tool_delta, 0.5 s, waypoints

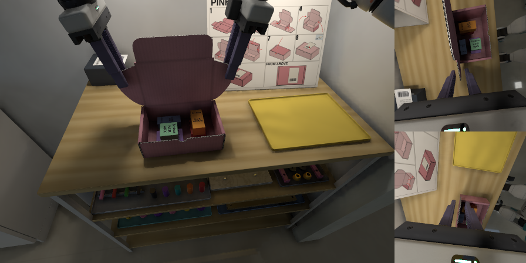R 84 261 452, -17 98 -1, 13 1 -99, 30. L -189 262 416, 18 98 3, 12 1 -99, 29. Head -8 48. Camera 423, 0 74 67, 100 0 0

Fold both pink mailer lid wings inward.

R500500500500500500470 L500500498500500500471 E500500
